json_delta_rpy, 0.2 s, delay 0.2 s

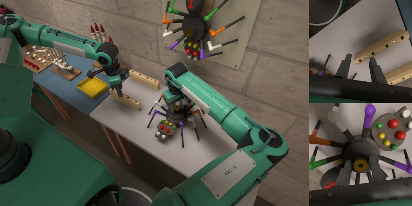R 582 -52 107, 1 0 -100, -86 50 -1, 39. L 491 200 170, 1 0 -100, 68 73 1, 40. Base. Camera 103 -323 801, 50 41 -76, 56 -82 -8

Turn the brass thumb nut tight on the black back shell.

{"right": {"position": {"x": -0.9, "y": 0.2, "z": -0.2}, "rotation": {"roll": 0.0, "pitch": 0.0, "yaw": 24.9}}}
